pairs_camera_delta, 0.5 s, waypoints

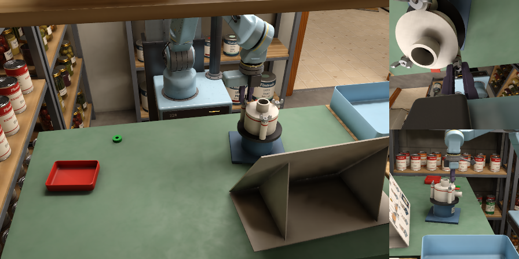R 157 -96 1028, -1 79 61, -97 14 -20, 13. Base. Camera 721, 1 -79 -61

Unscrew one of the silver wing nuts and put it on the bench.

position x=-6 y=-25 z=+25 rotation rx=-0.7 ry=+9.1 rz=+7.0 grip=-13 | base forward=+0 left=+0 turn_left=+0.0
